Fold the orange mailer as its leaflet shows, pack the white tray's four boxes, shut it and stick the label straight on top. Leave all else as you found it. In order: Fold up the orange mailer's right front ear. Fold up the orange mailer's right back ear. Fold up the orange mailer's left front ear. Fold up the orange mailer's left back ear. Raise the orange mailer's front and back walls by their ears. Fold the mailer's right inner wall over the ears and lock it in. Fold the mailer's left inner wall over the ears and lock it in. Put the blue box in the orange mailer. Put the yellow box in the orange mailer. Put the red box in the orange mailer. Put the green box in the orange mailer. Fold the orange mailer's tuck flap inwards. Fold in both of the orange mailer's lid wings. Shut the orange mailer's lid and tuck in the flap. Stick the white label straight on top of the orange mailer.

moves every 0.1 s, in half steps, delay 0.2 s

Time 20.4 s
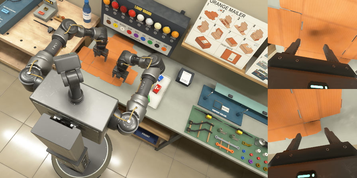C562 R532833436495600502591505459080e574726404 L494834480500600500591500459080e445737457

R499560502 L502554501
R496534502e489524505 L501528503
R494512501e489506505 L500514500
R492502502
R486502507 L498514499
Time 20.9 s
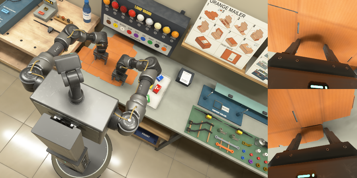C562 R532845436496600502591505459080e571735405 L494845480500600500591500459080e448745455

R486498507
R488490507
R490478508
R490470508
R486464510 L501514498
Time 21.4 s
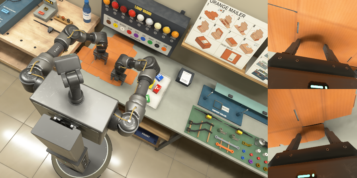C562 R530843436496600502591504459081e569734406 L494845480500600500591500459080e448745455

R482460512
R473458516
R466460518
R457464522504500505500
R446466527506498509500
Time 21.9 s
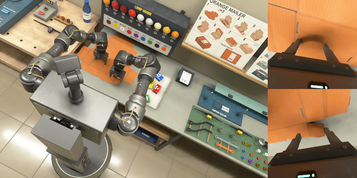C562 R526834438496600501591504459082e567728406 L494845480500600500591500459080e448745455

R440476530506498513500
R433490532506498516500
R433506532506500516500e473514508
R436522532506500516500
R446536527506500513500
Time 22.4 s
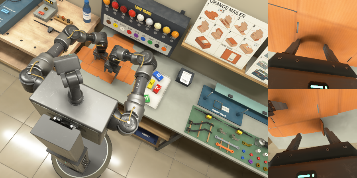C562 R512827445489599505591512459080e561725408 L494845480500600501591500459080e448745455

R458548520505500511500
R471550515503500509500
R483546511503500507500
R494542506
R499536502
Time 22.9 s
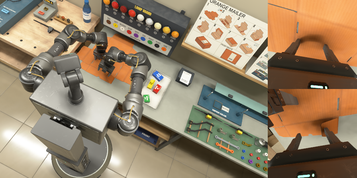C562 R503837449481598508589520460080e555735410 L494845480500600500591500459080e448745455

R508512498499500497500
R522478493497500493500
R538462487495500489500
R551466481494500487500
R560482475491500485500
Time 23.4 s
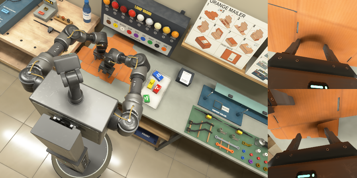C562 R506837447485599507590517460080e556734409 L494845480500600500591500459080e448745455

R566498472492500483500
R562512471491500485500
R555522472494500487500e514498497
R542522477494500491500e508498498
Re503500499
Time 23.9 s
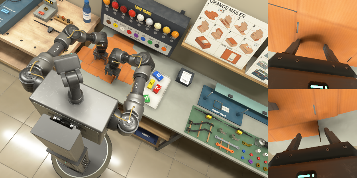C562 R521836440498600501591503459080e561730408 L494845480500600500591500459080e448745455

R506506499
hold
hold
hold
hold
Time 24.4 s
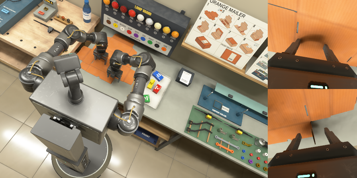C562 R523838438500600500591500459080e562730408 L494845480500600500591500459080e448745455

hold
R502502504
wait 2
R501502503
hold
R501502503500500500460
R499502502500500500460
R499502502500500500460
R501502503500500500460
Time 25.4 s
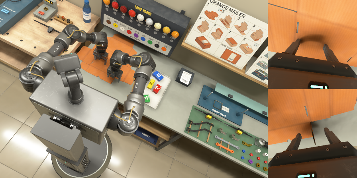C562 R523838439500600500591500459071e561730408 L494845480500600500591500459080e448745455

R501500503500500500460
R502500501500500500465
hold
hold
L498510499
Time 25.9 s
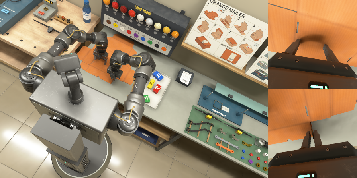C562 R523838439500600500591501459003e562730408 L494845480500600500591500459080e448745455

L497492501
R502502501 L497474501
R501502491 L498472492
R498502477500498500500 L497484476
R499502461500496500500 L495498461500498500500
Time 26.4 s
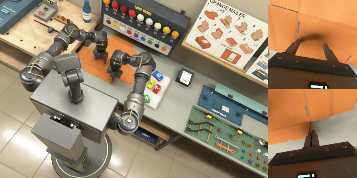C562 R523838438500600500591500459002e562730408 L494841480500600500591500459080e446742456

R501502451500496500500 L495500449500496500500
R501502441500496500500 L494500436500496500500
R501502433500496500500 L493500431500496500500
R500502435498494499500 L495500432500496500500e483496503
R500502442 L494500441
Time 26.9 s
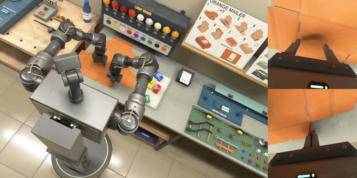C562 R523838426500600501592501462002e567729407 L493841467500600501592500461080e440741458

R498502456500496500500 L496500452497496501500
R500502467 L496500466
R500502481 L498502482
L500500493500500500500
hold
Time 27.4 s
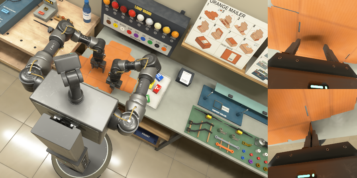C562 R523838416500600501593501464002e570729406 L491841456500600500593500464080e439741458

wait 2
R500502500500500500540
R500502500500500500540
R500502500500500500540
R500502500500500500540
R500500500500500500540
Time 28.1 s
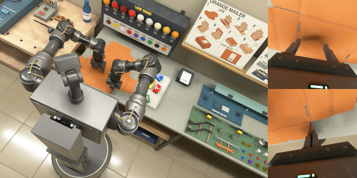C562 R523838416500600501593500464018e570730406 L492841456500600500593500464080e439741458

R498500499500500500540
R498500499500500500534
hold
hold
hold
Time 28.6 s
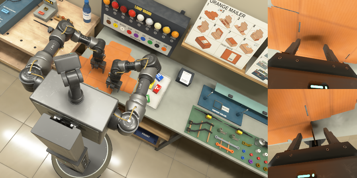C562 R523838416500600501593500464080e570730406 L492841456500600500593500464080e439741458

R507498522 L500506500
R520492557e500486500 L500514500
R533488584e498480499 L500520500500498500500
R541488594 L501522503
R547494591 L499520502
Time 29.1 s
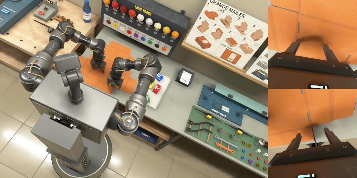C562 R527837425500600501593500464080e570727406 L492843456500600500593500464080e439743458

R553492590501500503500 L502512501
R560498587502500504500 L501514498
R561498589502500504500e507526500
R562500591502500504500e501538503
R561502589502500504500e488542504
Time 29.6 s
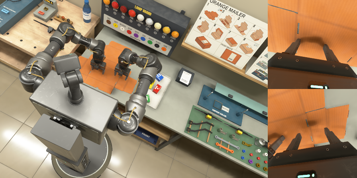C562 R542835450497600501593503464080e570729405 L492845457500600500594500465080e440745457

R549500571e478528507
R528498538502500501500
R508500510
R501500503
hold
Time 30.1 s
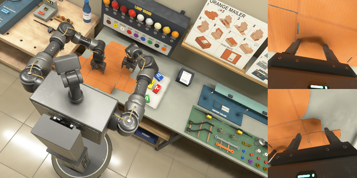C562 R550835461495600502593505465080e568735406 L492845457500600500594500465080e440745457

hold
R502530501
R502556501e492552497
R500560500
R499544504
R497522505
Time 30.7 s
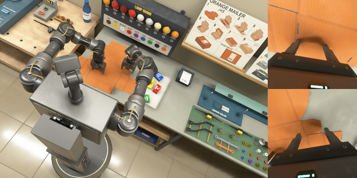C562 R550842461495600502593505465080e566743407 L492845457500600500594500465080e439745458

R495510504
R489506505
R483504508501500503500
R481498507
R487488506
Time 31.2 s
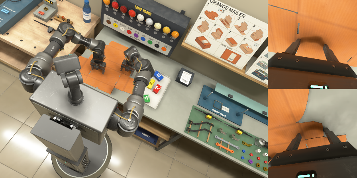C562 R549845461497600502593504464082e563745407 L492845457500600500594500465080e439745458

R487476506 L501514498
R484468506
R477462509
R472460510
R466460511
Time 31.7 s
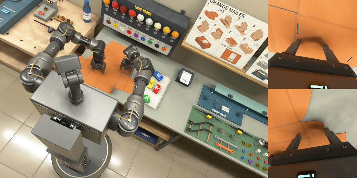C562 R547839462496600502593504464081e564741407 L492845456500600500594500465079e439745458

R460462514
R449466519502500508500
R440472522502500511500
R430484526504500515500
R427500526504498515500
